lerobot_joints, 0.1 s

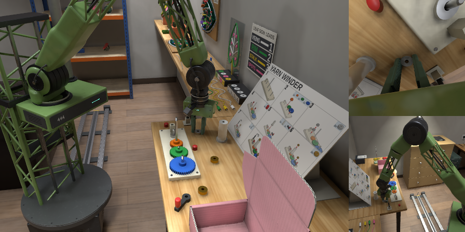R joints -11 39 118 0 23 91, 741 131 3, 0 0 -100, -98 -17 0, 27. Torso joints 585. Base. Camera 1128 -697 580, -45 75 -48, 86 51 0
{"j1.pos": -10.9, "j2.pos": 39.2, "j3.pos": 118.0, "j4.pos": -0.1, "j5.pos": 22.7, "j6.pos": 91.0, "grip.pos": 26, "t1.pos": 585.4, "forward.pos": 0.0, "left.pos": 0.0, "turn_left.pos": 0.0}

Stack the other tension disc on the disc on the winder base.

{"j1.pos": -10.9, "j2.pos": 37.9, "j3.pos": 117.8, "j4.pos": -0.1, "j5.pos": 24.2, "j6.pos": 89.1, "grip.pos": 17, "t1.pos": 585.7, "forward.pos": 0.0, "left.pos": 0.0, "turn_left.pos": 0.0}
